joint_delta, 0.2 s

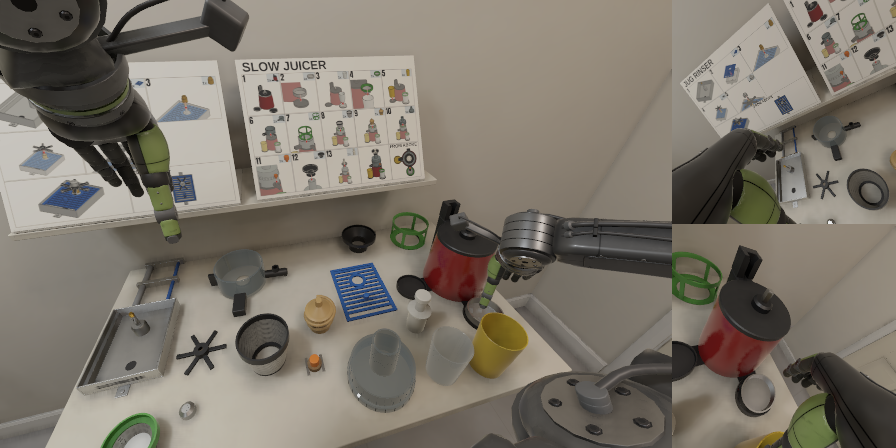R joints 52 118 -68 134 56 -75 105, 252 -535 178, 0 2 -100, 28 -96 -2, 96, tips 15 -9 124, 21 102 125, 4 103 125, -13 104 121, -28 102 104. L joints 127 14 -84 95 91 -96 81, 426 -24 455, 0 0 -100, -100 0 0, 96, tips 15 12 123, 21 -106 124, 4 -106 125, -13 -107 122, -28 -104 102. Torso joints 414. Base. Head -32 36. Camera 95 -49 620, 69 -43 -58, -53 -85 0

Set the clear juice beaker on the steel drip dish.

R502530483506498582416500t500500500i500501500m500500500r500500500l500500500 B500500500 E500501
